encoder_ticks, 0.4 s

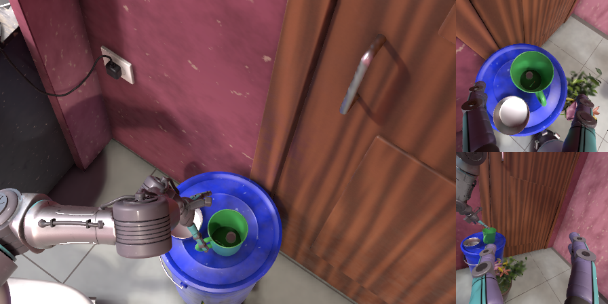R joints 131 37 28 140 -56 47 49, 304 -15 745, 49 87 -7, 85 -45 27, 83, tips 0 -50 96, 8 49 97, -8 49 97. L joints 119 20 -46 126 -37 50 131, 235 437 560, 46 33 -82, 59 -81 0, 83, tips 0 58 92, 8 -57 93, -8 -57 93. Torso joints 20. Camera 460 81 1883, -19 35 -92, 82 57 5
3537,2465,2372,3646,1416,2586,2603,83,0,-50,96,8,49,97,-8,49,97,3404,2279,1525,3476,1626,2616,3542,83,0,58,92,8,-57,93,-8,-57,93,20

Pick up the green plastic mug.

3537,2465,2372,3646,1416,2586,2603,83,0,-50,96,8,49,97,-8,49,97,3358,2302,1562,3412,1645,2596,3544,83,0,58,92,8,-57,93,-8,-57,93,20
